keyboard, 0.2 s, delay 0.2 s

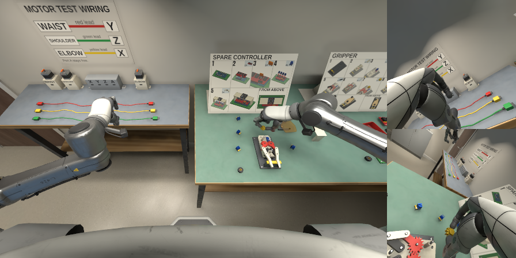R 314 587 417, -1 99 11, -90 -6 44, 7, tips 17 34 122, 19 66 123, 7 48 68, -11 46 60. L -308 489 419, -9 87 49, 15 50 -85, 12, tips 16 -31 122, 18 -72 123, 6 -47 80, -11 -44 71. Base. Head 0 55. Camera 1531, 0 82 57, 100 0 0

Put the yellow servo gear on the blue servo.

R> d8 f19 s4 k1 e1 x7 L> x1
